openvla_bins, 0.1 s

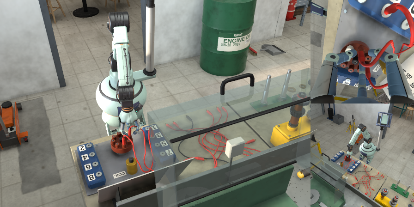R -135 149 1706, 3 80 60, 30 57 -77, 33, tips 0 -24 147, 22 12 147, -21 12 147. Base. Camera 1280, -3 -80 -60

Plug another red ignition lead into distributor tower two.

128 129 128 128 128 128 35 128 130 128 124 126 128 130 127 128 128 128 128
